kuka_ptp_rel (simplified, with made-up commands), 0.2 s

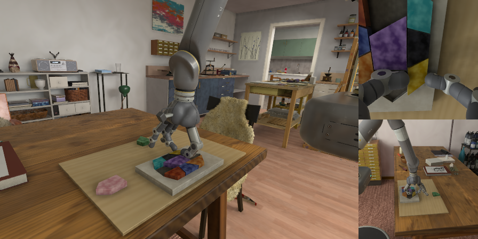R joints -25 35 -4 123 0 20 4, 489 157 795, 7 1 -100, 99 12 7, 21, tips 0 -25 158, 30 100 173, 0 20 160, -30 105 172. Torso joints 736. Camera 42 543 1070, 73 -63 -27, -64 -77 4

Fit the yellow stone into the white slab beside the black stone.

PTP_REL {A1 -0.01, A2 0.08, A3 0.01, A4 -0.04, A5 0.01, A6 -0.03, A7 0.02}
GRIP(19.5)
SET_thumb({thumb_x 0.0, thumb_y -2.7, thumb_z 1.7})
SET_middle({middle_x 0.0, middle_y 4.8, middle_z 2.0})
SET_ring({ring_x 0.0, ring_y -4.1, ring_z 3.6})
